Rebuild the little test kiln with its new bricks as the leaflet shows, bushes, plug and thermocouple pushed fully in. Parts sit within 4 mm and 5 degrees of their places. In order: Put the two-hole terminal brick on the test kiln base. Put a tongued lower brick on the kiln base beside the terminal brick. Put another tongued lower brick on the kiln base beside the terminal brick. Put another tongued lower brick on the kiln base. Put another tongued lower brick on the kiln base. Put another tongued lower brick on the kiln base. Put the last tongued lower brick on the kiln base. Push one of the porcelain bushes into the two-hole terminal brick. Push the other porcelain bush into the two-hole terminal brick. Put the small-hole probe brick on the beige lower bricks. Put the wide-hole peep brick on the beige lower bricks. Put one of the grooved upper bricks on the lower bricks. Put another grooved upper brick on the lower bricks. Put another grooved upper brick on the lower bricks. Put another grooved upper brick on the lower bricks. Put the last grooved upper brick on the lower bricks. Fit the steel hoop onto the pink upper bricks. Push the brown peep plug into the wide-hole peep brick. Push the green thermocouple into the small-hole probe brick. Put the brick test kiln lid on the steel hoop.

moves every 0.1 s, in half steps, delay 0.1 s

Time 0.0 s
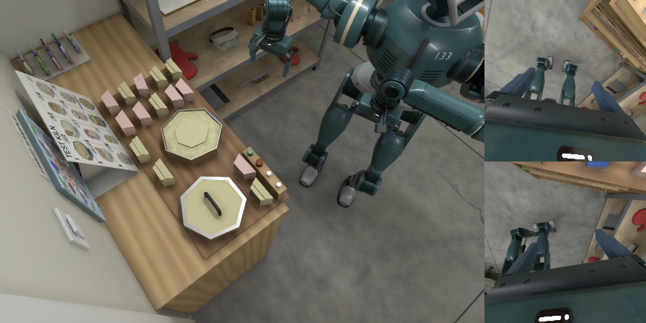C563 R529698435500600499414500551110e531658509 L599704377500600501414500551110e664654339

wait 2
R500500500500504500500
R500502500498510498500e500506502
R500504500498518496500e498514502
R500506498498524496500e496518502
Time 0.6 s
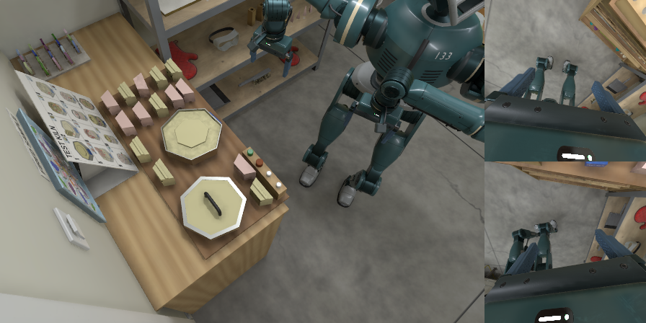C563 R529698435501600498418502557110e531659510 L599704377500600501414500551110e664654339

R500508498498530496500e496520502
R500508496498536494500e494524500
R502508494498542492500e494524500
R504510492498546492500e492530496
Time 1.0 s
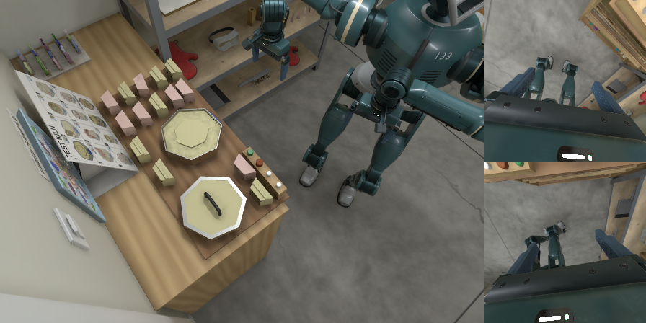C563 R529700435504600496433506574110e530663510 L599704377500600501414500551110e664654339

R504510488498548492500e490532492
R506510486500550492500e488530488
R506508482502552492500e488524484
R508506480504554492500e484522480
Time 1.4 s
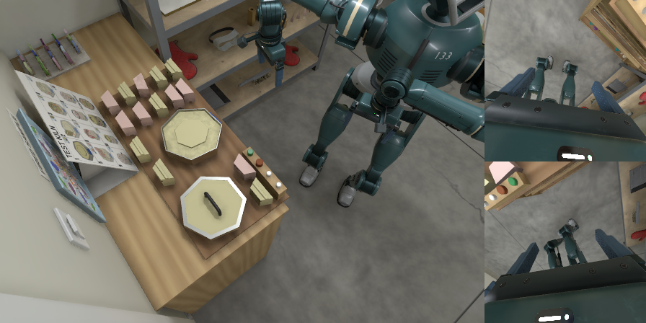C563 R530702432509599493464510593110e529669508 L599704377500600501414500551110e664653339

R510506478504554492500e484520476
R510504476504554492500e486516474
R508500476506554494500e484514470
R508498476508554498500e481512464
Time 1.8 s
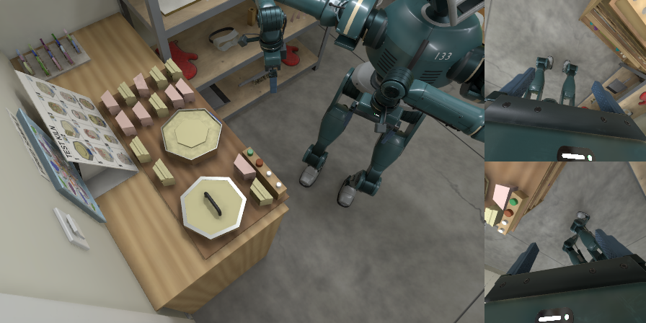C563 R531703427512599492503508600110e525673503 L599704377500600501414500551110e664654339

R508496476508552500500e485500468 Le500498502
R508494478508550500500e488490472 Le500500502
R506490476508554502500e490486470
R504488476510556506500e489482466
